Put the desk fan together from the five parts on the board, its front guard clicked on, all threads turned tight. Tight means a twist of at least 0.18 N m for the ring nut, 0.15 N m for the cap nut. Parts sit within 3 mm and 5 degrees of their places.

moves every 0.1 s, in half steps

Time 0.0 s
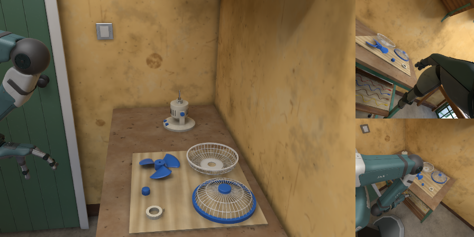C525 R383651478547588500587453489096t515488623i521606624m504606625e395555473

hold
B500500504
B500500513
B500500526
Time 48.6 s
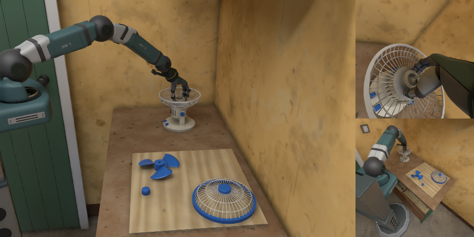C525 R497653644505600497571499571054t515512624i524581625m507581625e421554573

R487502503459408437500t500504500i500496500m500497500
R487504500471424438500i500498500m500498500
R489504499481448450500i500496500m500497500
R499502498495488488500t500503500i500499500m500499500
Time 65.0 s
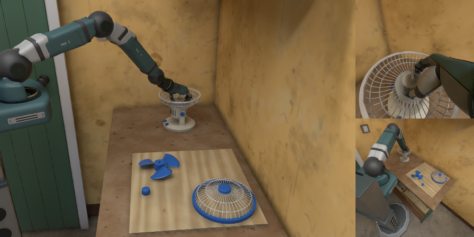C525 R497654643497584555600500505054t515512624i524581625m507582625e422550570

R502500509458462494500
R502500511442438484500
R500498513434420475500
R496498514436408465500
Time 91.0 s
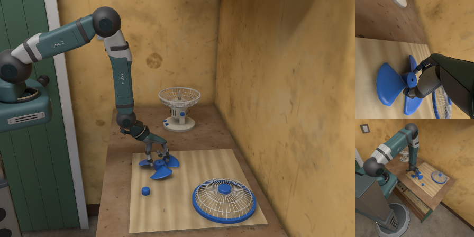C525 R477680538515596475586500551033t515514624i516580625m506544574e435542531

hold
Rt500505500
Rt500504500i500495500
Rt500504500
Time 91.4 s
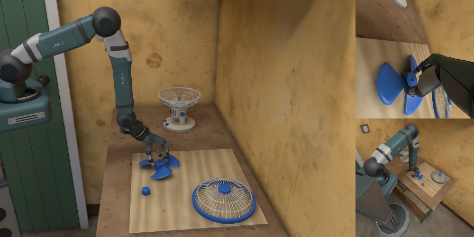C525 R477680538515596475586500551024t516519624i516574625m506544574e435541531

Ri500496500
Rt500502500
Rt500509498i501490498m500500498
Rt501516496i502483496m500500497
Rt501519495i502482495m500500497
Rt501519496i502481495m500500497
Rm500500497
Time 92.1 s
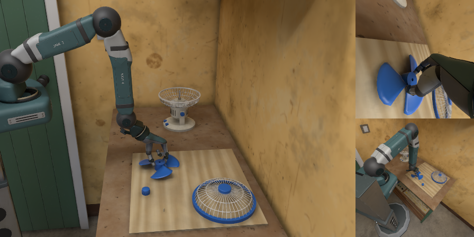C525 R477680538515596475586500551021t515522624i516572625m506544570e435541531

Rm500500497
Rm500500497
hold
R500498500m500500497
R500492500
R500482500m500500497
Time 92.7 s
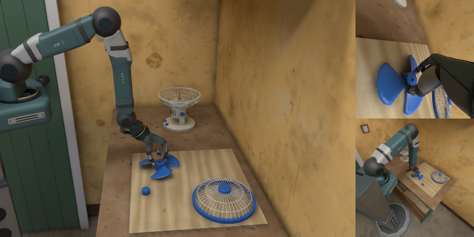C525 R477680538515596475586500551021t515522624i516572625m506544565e435541531

R500464500
R500446500
R500422500m500501499
R500406506
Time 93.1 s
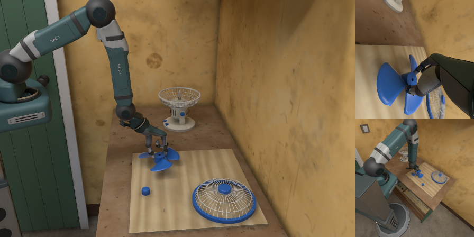C525 R477670538515596475586500551021t515522624i516572625m506544563e430531531

R503400521500496500500
R507404542500490500500
R514414575500484500500
R517424603500478500500
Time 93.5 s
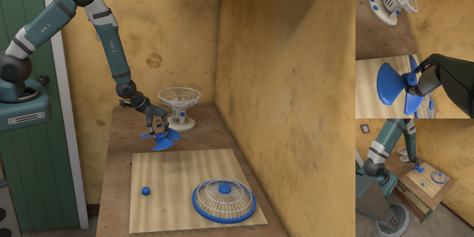C525 R478650546517596476583500556021t515522624i516572625m506545563e418516533

R520430622500476500500
R523432628500476500500
R521436629501476502500
R522442631500478500500
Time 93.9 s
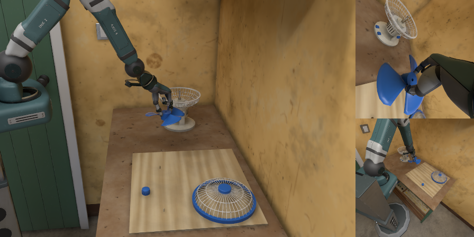C525 R483636571521596479572500570021t515522624i516571625m506545563e410511540

R521450635500478500500
R522458639500478500500
R523470641500480500500
R523480641502482499500
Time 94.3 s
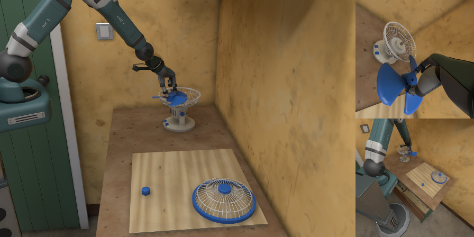C525 R488627598523596482560501580021t515522624i516572625m506545563e408514550

R523486644502482499500
R521488645502482499500
R523492644502484499500
R522496636502486499500
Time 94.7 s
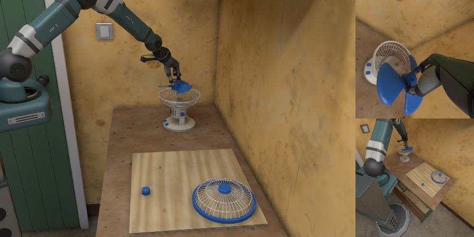C525 R494625627525596485550501587021t515522624i516571625m506545563e412525562

R517512609502490499500t503519495
R510528573502494499500
R504532536
R502526511502498499500
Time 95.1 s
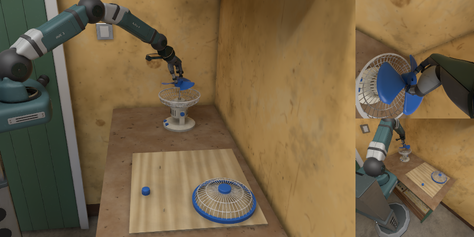C525 R496629643526596487545500589021t517522624i516572625m506545563e415537570

R501516502
R500506500t501519496
hold
hold
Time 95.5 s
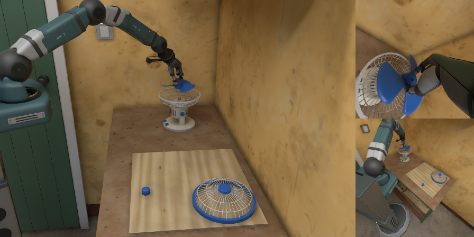C525 R497631644526596487545500589021t517522624i516572625m506545563e415538571

hold
hold
hold
R504506499
R506514498
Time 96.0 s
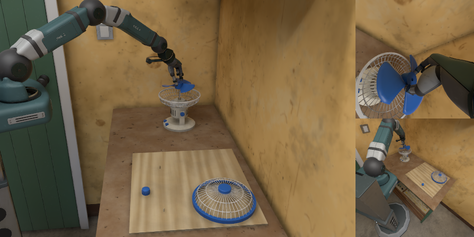C525 R497632644526596487545500589021t517522624i516572625m506545563e415539571

R504520499
R502520499t500519495
R500518500
R500514500
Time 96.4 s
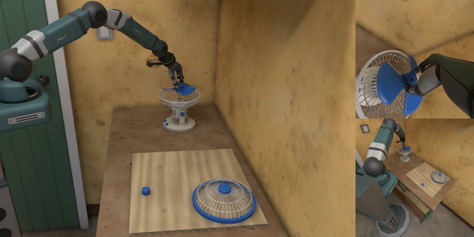C525 R497636644526596487545500589021t516522624i516572625m506545563e416541571

R500510500
hold
hold
hold
R499520498
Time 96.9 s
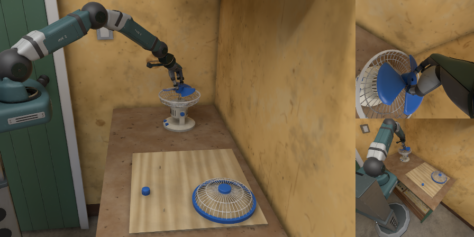C525 R497636644526596487545500589021t516522624i516572625m506545563e417542571

R499538498
R500546500
R500536500
R500520500
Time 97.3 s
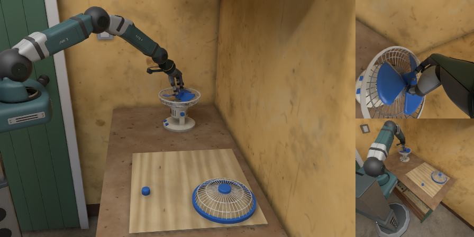C525 R497644643526596487545500589021t516522624i516572625m506545563e418547573

hold
hold
Rt501514497i501485497
Rt500505499i500495499
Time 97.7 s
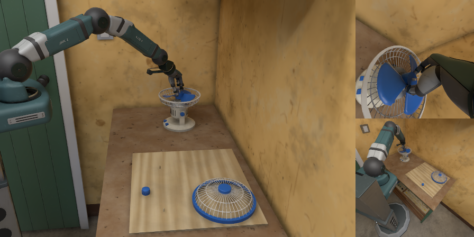C525 R497645644526596487545500589021t515522624i515572625m506545563e418547573

Rt500499500i500501500
Rt500497500i501503500
Rt501495500i501505500
Rt500494500i500506500m500499505
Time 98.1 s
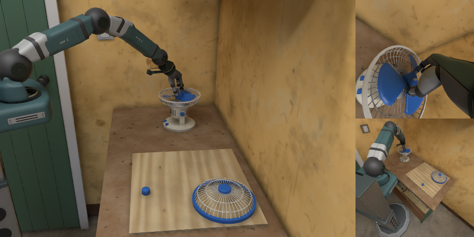C525 R497645644526596487545500589027t515518624i516576625m506545563e418547573

Ri499504500m500498507
Rt500498500m500498508
R500496500m500500506
R500474500m500501504
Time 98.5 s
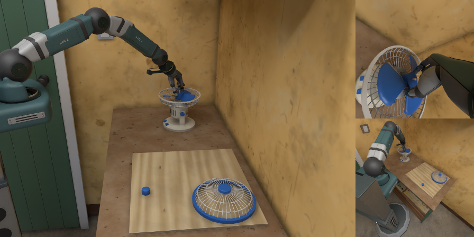C525 R497645644526596487545500589031t515515624i515579625m506543572e418547573

R500448500m500501503
R499432498
R497436500
R500460500
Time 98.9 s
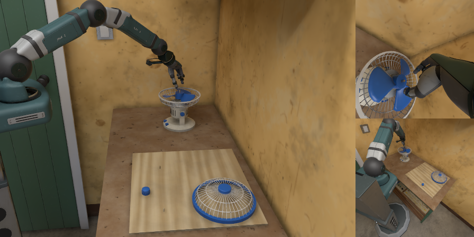C525 R497632644527596487545500589031t515515624i515579625m506544574e416540571

R500484500
hold
R500500500
hold
Rt500497501i501504501m500500504
Rt500489502i503513502m499503522
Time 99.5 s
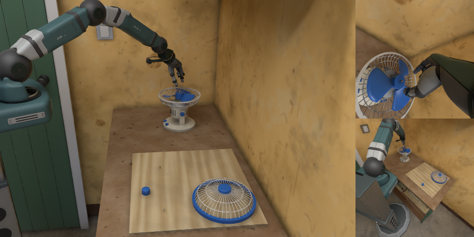C525 R497631644526596487545500589032t515514624i515580625m506543575e415539571

Rt500480501i505518501m499525543
Rt500478498i506521498m500549544
Rt500484497i506514497m501558527
Rm501537508
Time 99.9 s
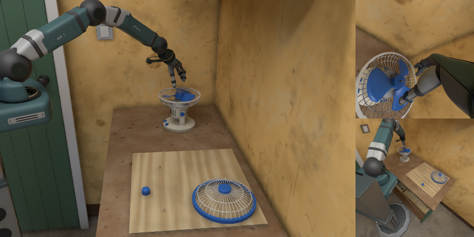C525 R497631644526596487545500589088t515491624i521604625m505587625e415539571

Rm501520500
hold
R500500494500502500500t500505501i501495500m500492500
R495500473501506502500t500511501i501489500m500487500
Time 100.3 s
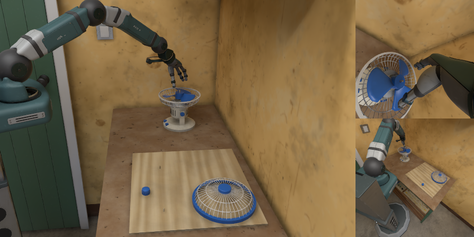C525 R497632643526596487545500589096t515489623i523602626m506604625e415539570

R489502441503510503500t500515501m500487500
R482502402504516505500t500513500m500488500
R476504373505522506500t500512500i500492499m500488500
R474506359505526506500t500512500i500488500m500488500
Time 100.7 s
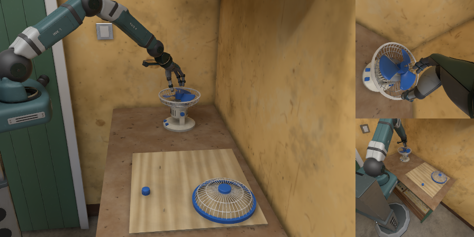C525 R493632626523597487554499584067t515506624i524590625m506586625e414528563

R473512355504528507500t500512500i500488500m500488500
R474518356505530509500t500511500i500488500m500490500
R474522356504530507500t500508500i500495500m500495500
R476526355505532506500t500502500i500495500m500497500
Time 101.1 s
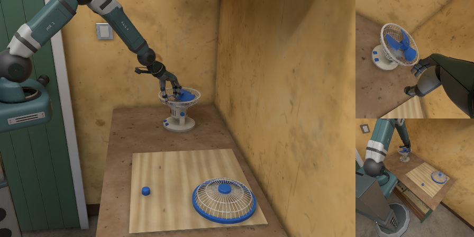C525 R487635598515598487570498571040t515519625i524576625m506573625e412517551

R476530355505532506500t500502500i500497500
R476532358505534506500t500503500i500497500m500497500
R476534358505536506500t500502500m501500500
R476534358507536505500
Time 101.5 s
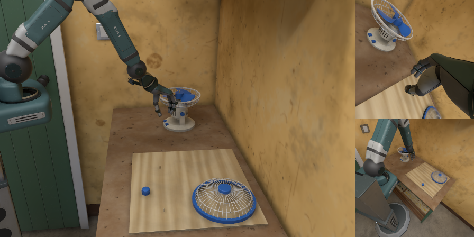C525 R481642569509599489585498552035t515522625i524573625m506571625e413513540

R477534359507538505500m500501500
R477534362505538503500
R478532366505538503500
R478532369505538503500
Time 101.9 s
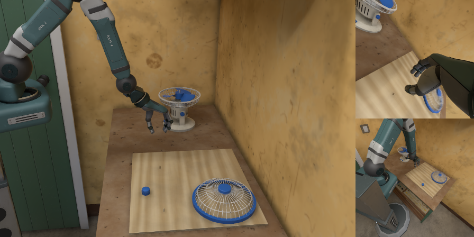C525 R475648543504600493596498528035t515522625i524573625m506572625e416514529

R479530371505538503500
R480530375505538503500
R478530376504538502500
R478530379506538500500
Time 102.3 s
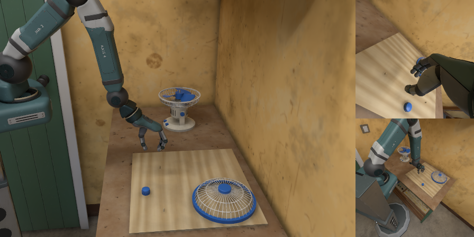C525 R470655519500600497600500501035t515522625i524573625m506572625e420517517

R479530383506538500500
R482540402504532502500
R486548425503522500500
R492546457500512500500
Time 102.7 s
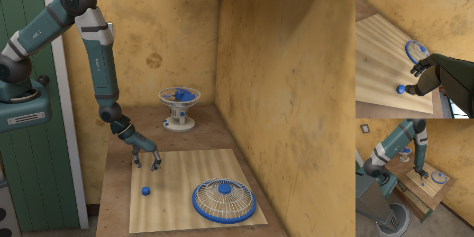C525 R467662500500600501598500479035t515522625i524573625m506572625e424523505

R497534481
R500518494
hold
hold
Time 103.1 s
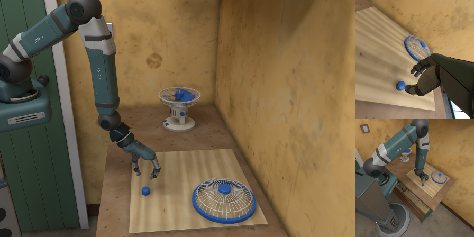C525 R466667498500600500597500477035t515522625i524572625m506572625e426527503

hold
hold
R500514500
R499528498
R500546497
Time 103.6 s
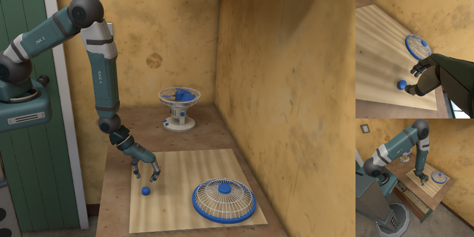C525 R466671497500600500597500477035t515522625i524573625m506572625e428529502

R500554497
R499554498
R499548498
R500536500
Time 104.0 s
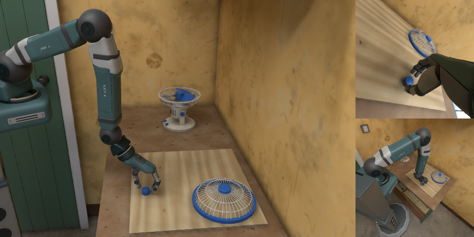C525 R466681497500600500597500477035t515522625i524573625m506572625e433540501

R500526500
R500514500
hold
hold
Rt500505500i500495500m500495500
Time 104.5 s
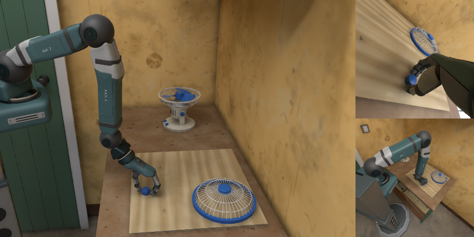C525 R466684497500600500597500477035t515522625i524572625m506572625e435543501

hold
Rt500505500i500495500m500495500
Rt500505500i500495500m500495500
Rt500505500i500495500m500495500
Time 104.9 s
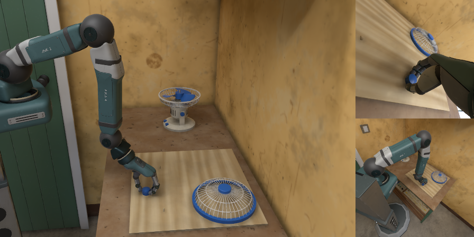C525 R466684497500600500597500477025t515527625i524567626m506567625e435543501

Rt500501500i500499500m500499500
Rt500507498i499498499m500498499
Rt501512496i499495498m500496498
Rt501515495i499493498m500494497
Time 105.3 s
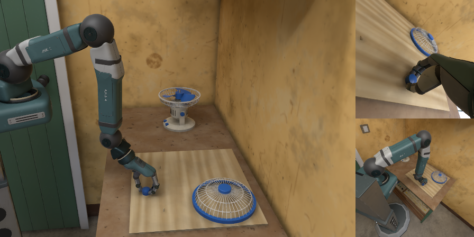C525 R466684497500600500597500477023t515528624i524566625m506566625e435543501

Rt501514496
Ri499492498m500493497
Rt501509498i499495499m500495499
hold
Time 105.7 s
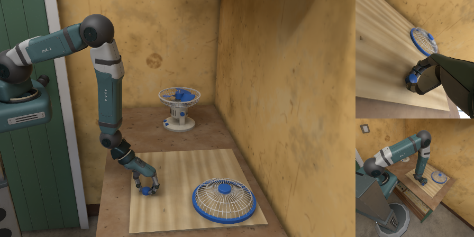C525 R466684497500600500597500477022t515529624i524565625m507566625e435543501

R500498500
R500492500
R500482500
R500466500
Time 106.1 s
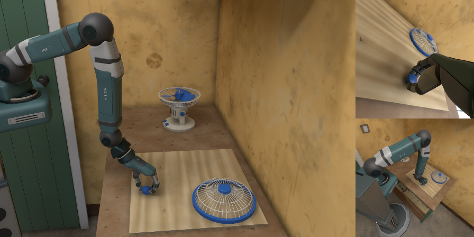C525 R466682497500600500597500477022t515528624i524566625m507566625e434541501

R500450500
R500428500
R501410504
R504406523500494500500
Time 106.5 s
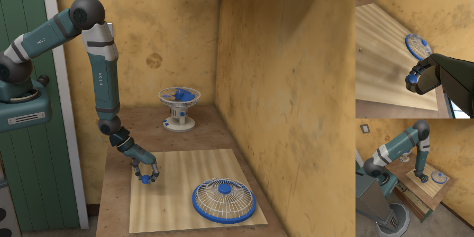C525 R466668497500600500597500477022t515528624i524566625m507566625e427528503

R509414545500488500500t501511498i499494499m499494498
R518432582500478500500t501510498i499495499m499495498
R524450614500470500500
R528462631500466500500
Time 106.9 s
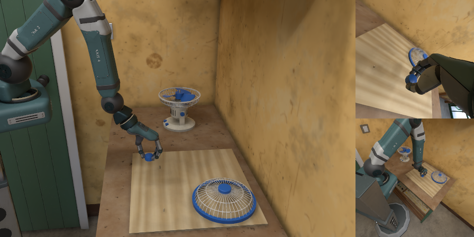C525 R469655509500600500599500488022t515528624i524566626m506565625e419516513

R529468636500466500500t501512497i499494498m500495498
R529468638501468502500t501513497m500494498
R527468640501468502500t501515496i499493498m500493498
R527468640502470499500
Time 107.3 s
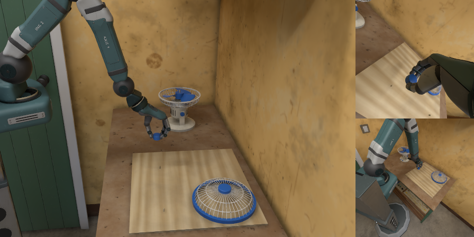C525 R475647538500600499599501514022t515528624i524565625m506565625e415512527

R527470640502470499500t501514496
R527470640502472499500m500493497
R527468643501474502500
R526468641501476502500
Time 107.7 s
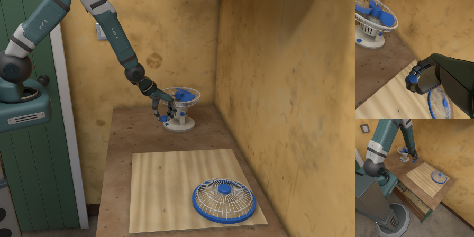C525 R481641565500600499594500533022t515528624i524565625m506565625e412512538

R526468641502476499500
R526470638502478499500
R526472638502480499500
R526472638502480499500
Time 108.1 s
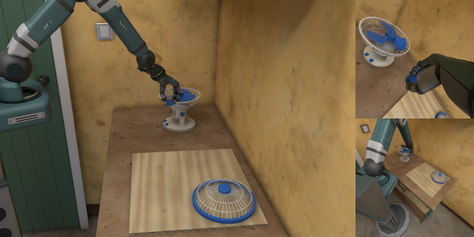C525 R487634593500600500588500548022t515528624i524565625m506565625e412516548

R526476638500482500500
R525480637500482500500
R526482638502484499500
R526486638502486499500
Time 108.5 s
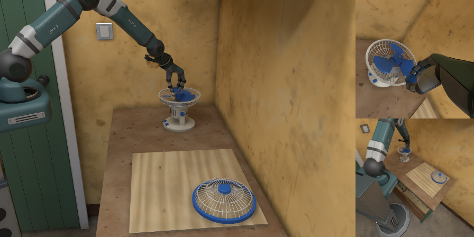C525 R493630621500600499581501559022t515528624i524565625m506565625e414525559

R525492631502486499500
R519510602502490499500
R513526568502494499500
R506530532
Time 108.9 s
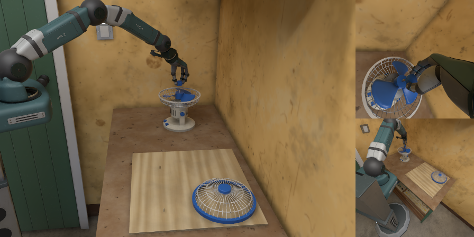C525 R497631642499600499576501565022t515528624i524565625m506565625e417540569

R502526511t501513497i499494499m500494498
Rt500510497i499495499m500495498
R499506498
hold
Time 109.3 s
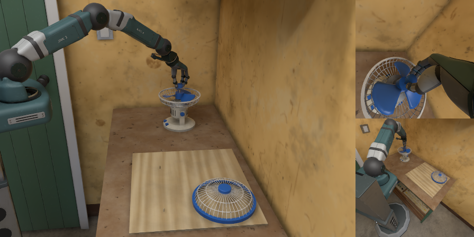C525 R497635644500600500576500565022t515528624i524565626m506565625e418543570

hold
hold
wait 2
R502506499
R503514497
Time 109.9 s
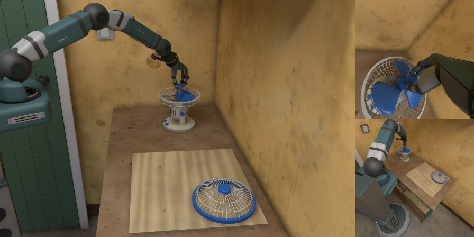C525 R497635643500600500576500565022t515528624i524565625m506565625e418543570

R503518497
R502518499
R499518498
R499516498
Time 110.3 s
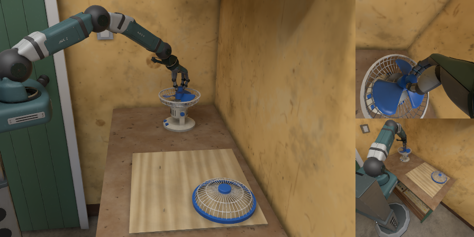C525 R498639643500600500576500565022t515528624i524565625m506565625e419545571

R500510500
hold
Rt501511498
Rt501512497i499494498
R502500499504504502500t501514497m499494498
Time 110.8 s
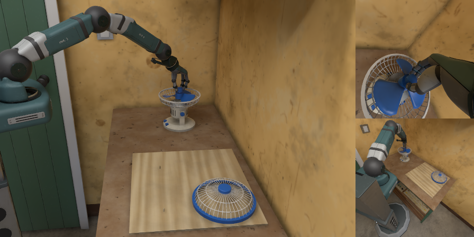C525 R497640643500600500576500565022t515528624i524565625m506565625e419546571

R502500496519528510500t501512497
R503498492537554521500t501511497i500495499m500495498
R504498489550574528500t501508498i500496499m500496499
R502500487559580532500t501505499i500497499m500498499
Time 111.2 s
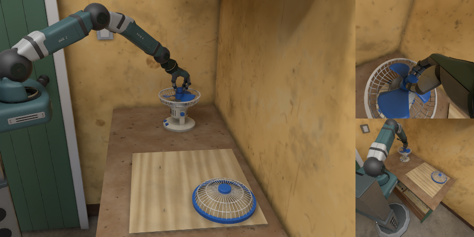C525 R498640643491595529595500530023t515528624i525566625m506565625e419543569

R500502487557574530500t500502500i499499500m500499500
R499502490544556523500t500499500i499501500m500501500
R500500497508508501500t500498500i499503500m500503500
R500498506472458474500t500497500i500503500m500504500
